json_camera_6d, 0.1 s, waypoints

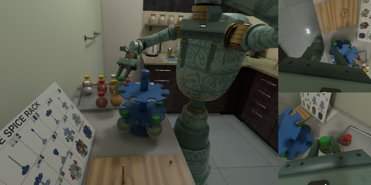R -101 -81 882, -39 86 -32, -88 -24 41, 35. L 163 -81 471, -5 90 43, -93 -20 31, 60. Base. Camera 510, 4 -90 -42
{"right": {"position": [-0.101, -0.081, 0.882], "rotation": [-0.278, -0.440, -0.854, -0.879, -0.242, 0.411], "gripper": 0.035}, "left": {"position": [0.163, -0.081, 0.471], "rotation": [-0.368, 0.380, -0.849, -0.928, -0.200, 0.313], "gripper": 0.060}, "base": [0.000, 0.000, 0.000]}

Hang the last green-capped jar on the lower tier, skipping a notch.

{"right": {"position": [-0.069, -0.022, 0.894], "rotation": [-0.210, -0.432, -0.877, -0.927, -0.197, 0.319], "gripper": 0.025}, "left": {"position": [0.163, -0.082, 0.471], "rotation": [-0.368, 0.380, -0.849, -0.928, -0.200, 0.313], "gripper": 0.060}, "base": [0.000, 0.000, 0.000]}
